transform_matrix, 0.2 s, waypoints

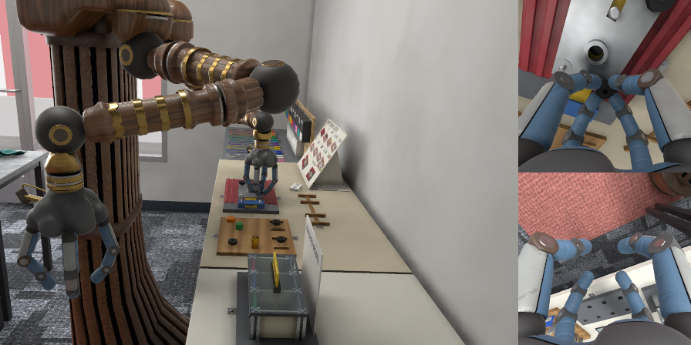R 47 -721 198, 0 0 -100, 94 34 0, 60, tips 0 -40 179, 40 0 179, 0 40 179, -40 0 179. L 439 227 60, 0 0 -100, 31 95 0, 23, tips 0 22 178, 20 0 178, 0 -21 178, -22 1 178. Base. Camera 349 -1459 644, 5 96 -29, 100 -3 5
right matrix: -0.343 0.939 0.002 0.047 0.939 0.343 0.001 -0.721 0.000 0.002 -1.000 0.198; gripper: 0.060; thumb: 0.000 -0.040 0.179; index: 0.040 0.000 0.179; middle: 0.000 0.040 0.179; ring: -0.040 0.000 0.179
left matrix: -0.951 0.308 0.004 0.439 0.308 0.951 -0.001 0.227 -0.004 0.000 -1.000 0.060; gripper: 0.023; thumb: 0.000 0.022 0.178; index: 0.020 0.000 0.178; middle: 0.000 -0.021 0.178; ring: -0.022 0.001 0.178
base: 0.000 0.000 0.000

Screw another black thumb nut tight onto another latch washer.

right matrix: -0.343 0.939 0.002 0.048 0.939 0.343 0.001 -0.720 0.001 0.002 -1.000 0.198; thumb: 0.000 -0.039 0.179
left matrix: -0.716 0.698 0.001 0.439 0.698 0.716 -0.002 0.227 -0.002 0.000 -1.000 0.060; gripper: 0.008; thumb: 0.000 0.010 0.172; index: 0.000 -0.001 0.166; middle: -0.001 -0.002 0.168; ring: -0.004 0.002 0.168
